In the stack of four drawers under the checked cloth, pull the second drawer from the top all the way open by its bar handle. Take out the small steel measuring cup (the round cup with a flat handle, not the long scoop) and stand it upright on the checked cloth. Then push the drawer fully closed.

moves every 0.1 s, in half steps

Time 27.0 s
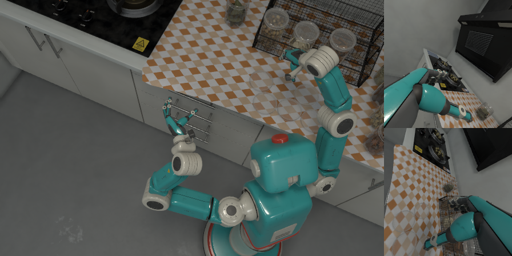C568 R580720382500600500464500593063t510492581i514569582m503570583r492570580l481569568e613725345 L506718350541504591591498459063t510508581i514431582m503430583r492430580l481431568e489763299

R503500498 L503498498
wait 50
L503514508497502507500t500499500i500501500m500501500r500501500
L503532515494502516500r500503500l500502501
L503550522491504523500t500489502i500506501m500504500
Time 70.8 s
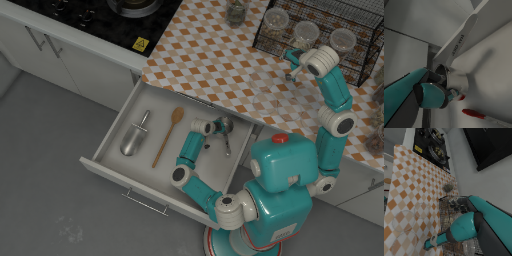C568 R580720382500600500464500593063t510492581i514569582m503570583r492570580l481569568e613725345 L540837379496598521403501476000t511475581i514466583m505469581r491471580l482469572e509800320

hold
hold
hold
hold
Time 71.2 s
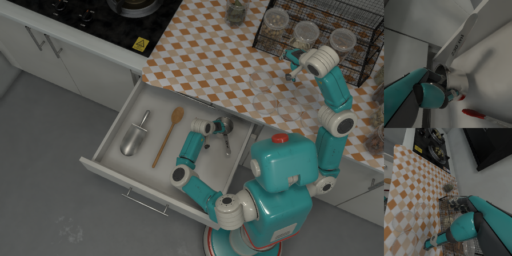C568 R580720382500600500464500593063t510492581i514569582m503570583r492570580l481569568e613725345 L540837379496598521403501476000t511475582i514466583m505469581r491471580l482469572e509800320

hold
L492478488i499513494m499505497
L484456480502498499500
L475434471
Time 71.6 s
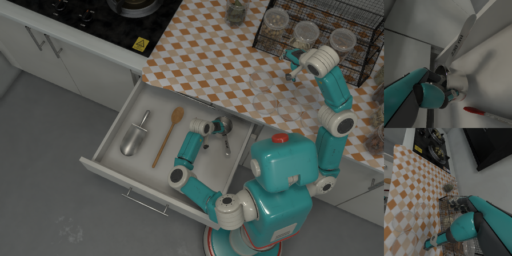C568 R581720382500600500464500593063t510492581i514569582m503570583r492570580l481569568e613725345 L539833378496598521403501476000t511475582i513466583m505469581r491472580l482469572e506799318

L471418464502496499500t495477487i499514493m498506496
L466406461502496499500
L463400457502496499500
L463398457501496497500i499512494r503506496
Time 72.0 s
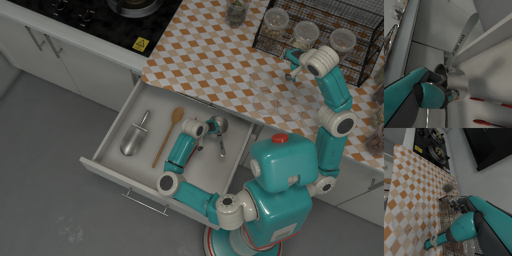C568 R580720382500600500464500593063t510492581i514569582m503570583r492570580l481569568e613725345 L531814370496597522404502473000t511476582i514467583m505469581r491471580l482469572e497792311

L465398459501496497500
L471394469502494499500
L482390481500490500500i500513493
L497388499500488500500
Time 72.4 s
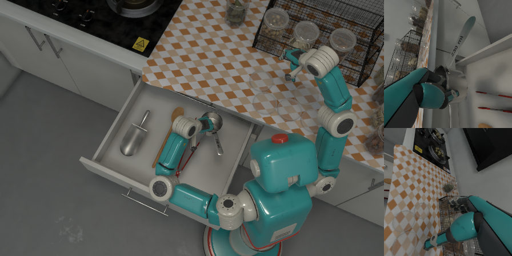C568 R580720382500600500464500593063t510492581i514569582m503570583r492570580l481569568e613725345 L525792363496597523405503468000t511476582i512467583m505469581r491472579l482469572e493782309

L512390518500486500500
L529406546500484500500
L542430568500482500500
L553460585500482500500
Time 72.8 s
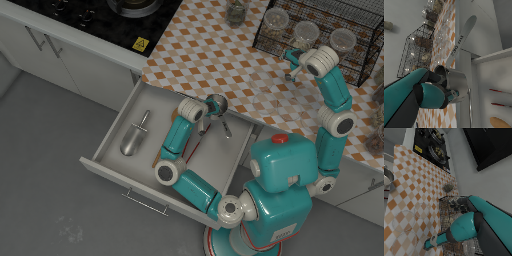C568 R580720382500600500464500593063t510492581i514569582m503570583r492570580l481569568e613725345 L530772372493597522409503458000t511476582i513467582m505469581r491472579l482469572e499770321

L556484592502484499500
L553496592502486499500i499512494m499506495
L548502584501486502500
L541512567501490502500
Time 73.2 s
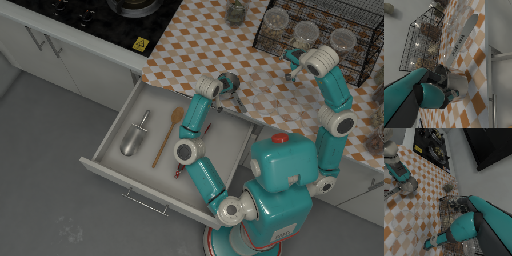C568 R580720382500600500464500593063t510492581i514569582m503570583r492570580l481569568e613725345 L541770392491597521415503448000t511476582i515467583m503470579r491472580l482469572e514763334

L532524551503492501500i498510495m500502499r503507496
L518536529i498509496m500500501
L507544510
L502538499i497507497m500501500r503508495
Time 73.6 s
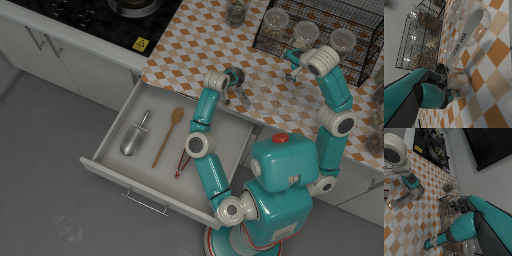C568 R581720382500600500464500593063t510492581i514569582m503570583r492570580l481569568e613725345 L545777399490597521416503445000t511476582i516467583m503469580r492471580l482469572e520764337

L499528496
L499514496t493479489
L499504496t494484492i500511495m501501499
Lt495482491i500514494m501502499
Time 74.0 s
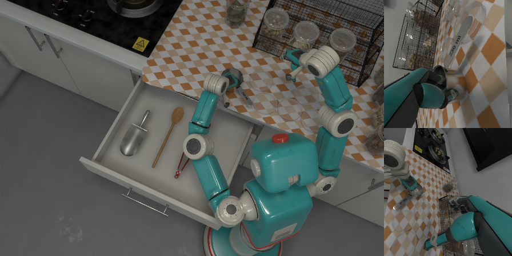C568 R581720382500600500464500593063t510492581i514569582m503570583r492570580l481569568e613725345 L545780399490597522416504445000t510475581i512465583m502469581r492472580l482469572e519767337

Lt495480489i500515493m501503498
Lt496477487m500504498
Lt496476486i499512494
hold
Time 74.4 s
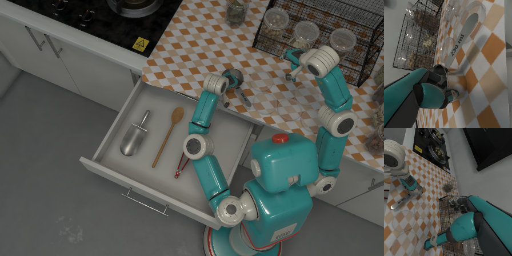C568 R581720382500600500464500593063t510492581i514569582m503570583r492570580l481569568e613725345 L545781399490597522416504445000t511475582i514467583m503470580r492472580l482469572e519767337

Lm500502499
hold
hold
hold
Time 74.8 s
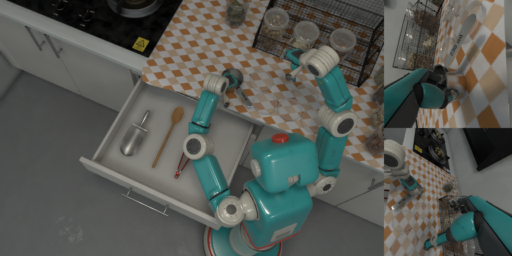C568 R581720382500600500464500593063t510492581i514569582m503570583r492570580l481569568e613725345 L545781399490597522416504445000t511475581i513466583m502469580r492472580l482469572e519767337

Lt495477487i499513493
hold
hold
hold
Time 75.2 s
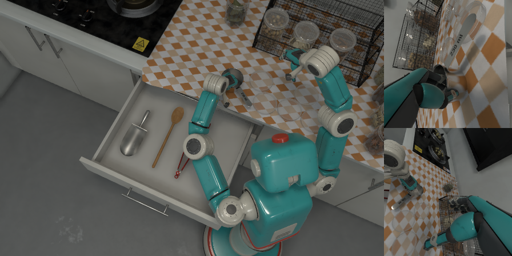C568 R581720382500600500464500593063t510492581i514569582m503570583r492570580l481569568e613725345 L545781399490597522416504445000t511475581i514466583m502469580r492472580l482469572e519767337

hold
hold
hold
hold
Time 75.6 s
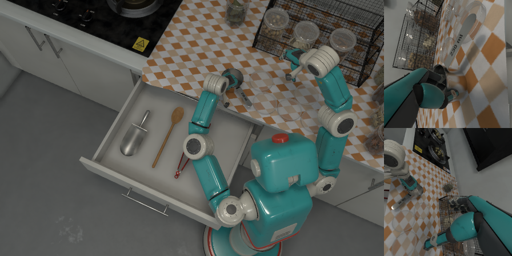C568 R581720382500600500464500593063t510492581i514569582m503570583r492570580l481569568e613725345 L545781399490597522416504445000t511475581i514466583m502470580r492472580l482469572e519767337

hold
hold
hold
hold
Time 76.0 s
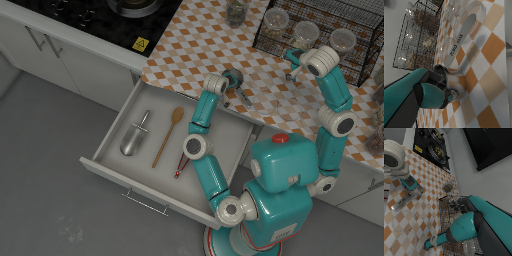C568 R581720382500600500464500593063t510492581i514569582m503570583r492570580l481569568e613725345 L545781399490597522416504445000t511475581i514466583m502470580r492472580l482469572e519767337

hold
hold
hold
hold
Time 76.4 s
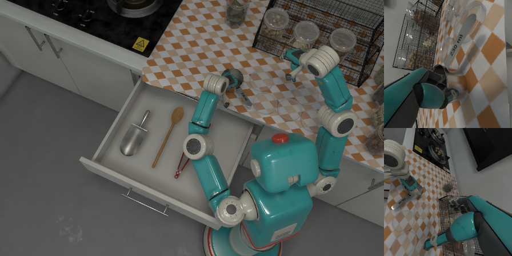C568 R581720382500600500464500593063t510492581i514569582m503570583r492570580l481569568e613725345 L545781399490597522416504445000t511475581i514466583m502470580r492472580l482469572e519767337

Li499512495m501503498
hold
Li499513494
Lt498483492i500512495r502505497
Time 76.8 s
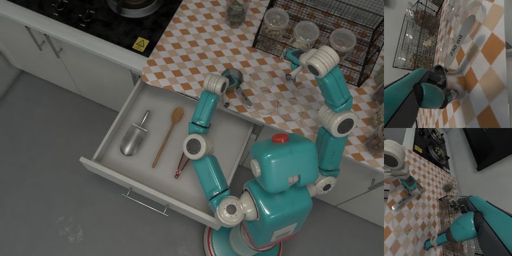C568 R581720382500600500464500593063t510492581i514569582m503570583r492570580l481569568e613725345 L545781399490597522416504445000t510475581i513466583m503469580r492472580l482469572e519767337

Lt498494498i500504499m500501500r501502499
Lt500501500i500499500m500499500r500499500l500499500
Lt499503500i500495500m499496500r500497500l499497500
Lt499504500i500494500m499494500r499495500l499496500
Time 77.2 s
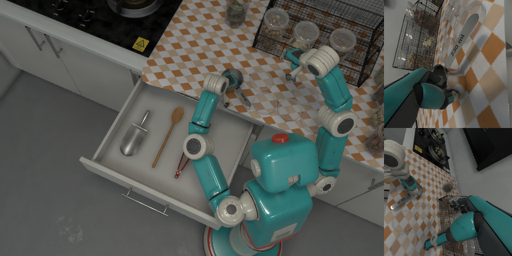C568 R581720382500600500464500593063t510492581i514569582m503570583r492570580l481569568e613725345 L545781399490597521416504445001t511478582i513465583m503468580r492471580l482468572e519767337

Lt499510500i500488499m499489501r500482500l499485501
Lt499510500i501484498m500488502r500485500
Lt500505500i501489498m501490502r501488500
Li501496499r501495500l500494499
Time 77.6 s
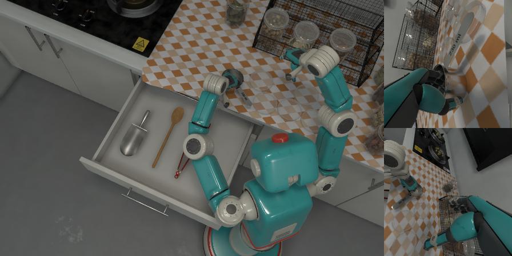C568 R581720382500600500464500593063t510492581i514569582m503570583r492570580l481569568e613725345 L545781399490597521416504445023t510487582i513452582m502456582r491455580l481455573e519767337

Lt500498500l501497499
L502496496
L502478496
L498458494
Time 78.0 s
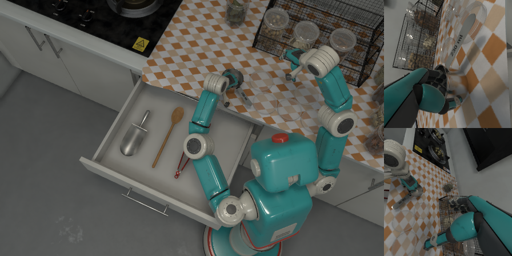C568 R581720382500600500464500593063t510492581i514569582m503570583r492570580l481569568e613725345 L545779400490597521416504445022t510485582i514453582m503454583r492453580l482452572e520766337

L486450480
L471458464501498497500
L449486440504498495500
L434516422504500495500
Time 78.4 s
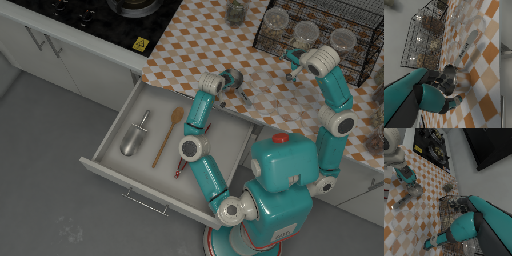C568 R581720382500600500464500593063t510492581i514569582m503570583r492570580l481569568e613725345 L539772393492597522417506445022t510485582i514453582m503454583r492453580l482452572e513764333

L426530413504500495500
L426532413504498495500
L427532414504498495500
L427530414504500495500
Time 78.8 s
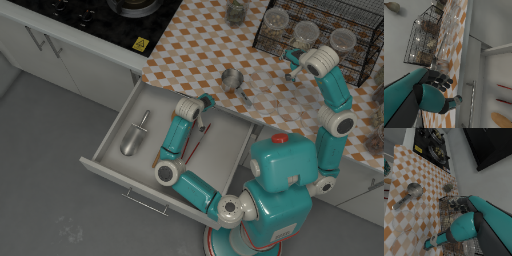C568 R580720382500600500464500593063t510492581i514569582m503570583r492570580l481569568e613725345 L523778375495597525418511444022t510485582i514453582m503454583r492453580l482452572e496774316

L427530414503500493500
L427530414503498493500t500499500i500499501
L427532414504498495500t500499500i500501501
L430536412504500495500i500501500r500501500l500501500
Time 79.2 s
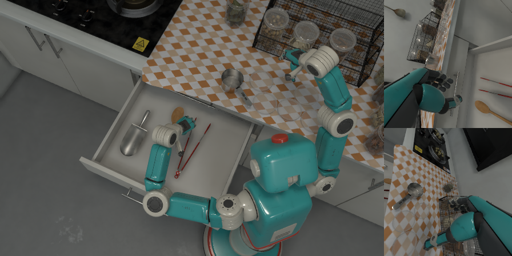C568 R580720382500600500464500593063t510492581i514569582m503570583r492570580l481569568e613725345 L508785358500596528419516444022t510484582i514452583m503454583r492453580l482452572e488778293

L439540408504500495500t500493499i500503499m500502500
L447542405502500496500t500497500i500504500m500503500r500503500l500503500
L458546403501500497500t501492498i500505499m500502499
L465550403503498498500t500498500i500503500m500504500r500504500l500505500
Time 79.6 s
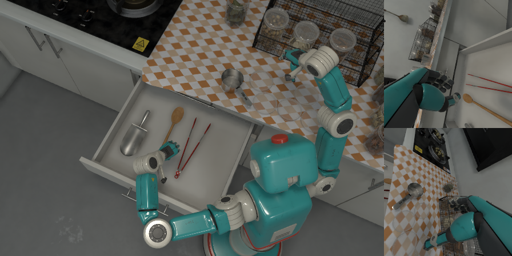C568 R580720382500600500464500593063t510492581i514569582m503570583r492570580l481569568e613725345 L496794339503595530419520445014t510480582i514456583m503456582r492455580l482454572e491765269

L473554400503498498500t500497500m500501500r500504500
L477556399503500498500t501491497i500504499m500503499r500505500l500505500
L483558400503500498500t500499501i500503501m500504501
L484560402502500496500t499499501m500504500r500504500l500504500
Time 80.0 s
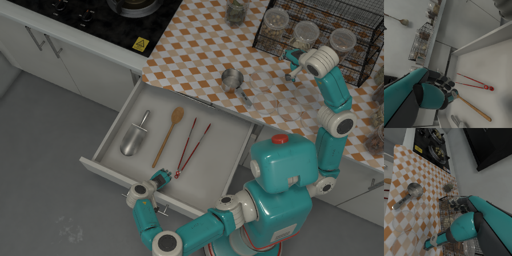C568 R580720382500600500464500593063t510492581i514569582m503570583r492570580l481569568e613725345 L491806318505594533420523444004t511473580i514460582m503459582r492460580l482459572e499756258

L492568406504500495500t499502502i500503501m500504501r500504500l500504500
L499576413504500492500t499498501i500506500m500505500r500504500l500504500e503524486
L509582431508498490500t500496500i500507499m500505500r500504500l500504500e492538496
L518584449510498486500t500495500m500505500r500504500l500504500e485546506
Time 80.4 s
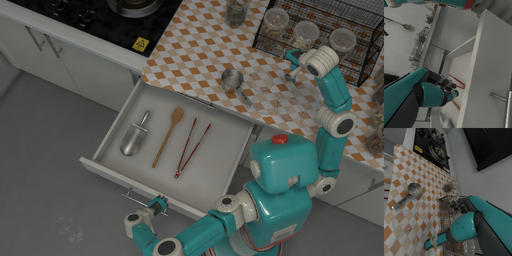C568 R580720382500600500464500593063t510492581i514569582m503570583r492570580l481569568e613725345 L490822301510592537423530444000t510474582i514465583m503465583r492465580l482464572e500760254

L523580463511498485500t501492497i500506498m500503499
L524570471510498486500t502482492i499510496m500505498
L522556480507498488500t503481490i499511495m500505497
L517544486506500491500t501494498i499505498m500501499
